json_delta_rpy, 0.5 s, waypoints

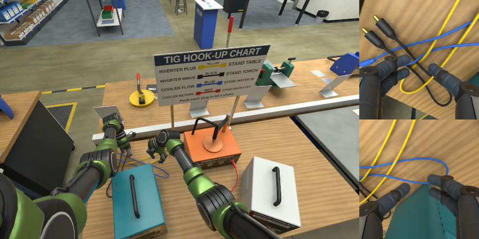R 544 217 149, -6 6 -100, -22 -97 -4, 26, tips 0 -22 145, 12 21 146, -12 21 146. L 574 419 102, -3 6 -100, -61 -79 -3, 27, tips 0 23 146, 12 -21 146, -12 -22 146. Base. Camera 115 17 978, 66 11 -74, 17 -99 0

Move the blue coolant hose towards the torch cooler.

{"right": {"position": {"x": -34.9, "y": -63.2, "z": -76.1}, "rotation": {"roll": -2.3, "pitch": -0.3, "yaw": -1.8}, "thumb": {"thumb_x": 0.0, "thumb_y": 0.1, "thumb_z": 0.0}, "index": {"index_x": 0.0, "index_y": 0.1, "index_z": 0.0}, "middle": {"middle_x": 0.0, "middle_y": 0.1, "middle_z": -0.1}}, "left": {"position": {"x": -43.8, "y": -8.3, "z": -39.0}, "rotation": {"roll": 1.3, "pitch": -8.6, "yaw": -8.5}, "thumb": {"thumb_x": 0.0, "thumb_y": 0.2, "thumb_z": 0.3}, "index": {"index_x": 0.0, "index_y": 0.6, "index_z": 0.5}, "middle": {"middle_x": 0.0, "middle_y": -0.6, "middle_z": 0.4}}, "base": {"forward": 0.1, "left": 0.0, "turn_left": 0.0}}
